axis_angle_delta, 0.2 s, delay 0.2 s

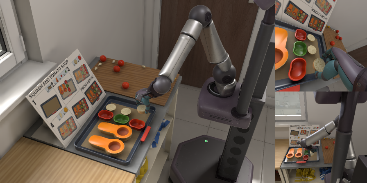R 396 284 80, -1 -1 -100, 84 -54 0, 30, tips 15 15 124, 15 76 125, 6 44 66, -10 41 59, -22 41 54. Base. Camera 33 1331 1080, 27 -73 -63, -93 -36 1

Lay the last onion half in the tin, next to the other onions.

position: 0.1 0.5 -0.5; rotation: 0.18 -0.08 0.98 1.6; gripper: 1.5; thumb: 0.0 0.5 -0.1; index: 0.0 -0.6 -0.1; middle: 0.0 0.0 0.0; ring: 0.0 0.0 0.0; little: 0.0 0.0 0.0
base: 0.0 0.0 0.0
